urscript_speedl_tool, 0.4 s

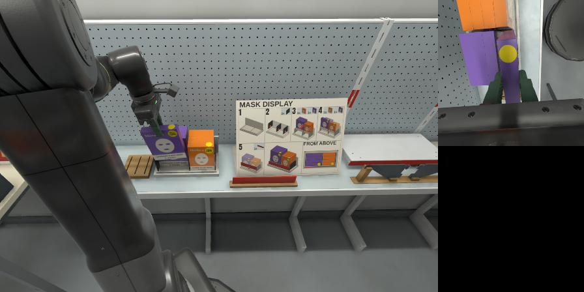R -194 414 534, 10 99 12, 3 12 -99, 24. Base. Head -36 42. Camera 653, 0 67 74, 100 0 0

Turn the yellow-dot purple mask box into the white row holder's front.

speedl(in_tool([-0.012, 0.001, 0.037, 0.00, -0.05, 0.03]), a=5)
rq_move(255)
set_base([0.000, 0.000, 0.000])
set_head([0.00, 0.00])
